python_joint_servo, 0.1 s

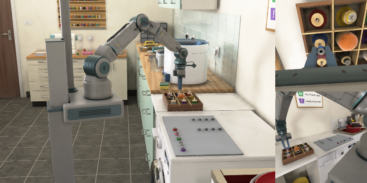R joints -32 52 -18 80 18 51 23, 628 216 95, -1 -1 -100, -24 -97 1, 19. Torso joints 604. Base. Camera -199 -1643 624, 27 93 -27, 96 -28 0
arm.servo_j([-0.556, 0.907, -0.314, 1.393, 0.310, 0.898, 0.399])
arm.gripper.move(0.019)
torso.move(0.604)
base.move(0.000, 0.000, 0.000)

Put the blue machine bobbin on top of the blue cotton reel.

arm.servo_j([-0.556, 0.916, -0.311, 1.382, 0.312, 0.896, 0.402])
arm.gripper.move(0.000)
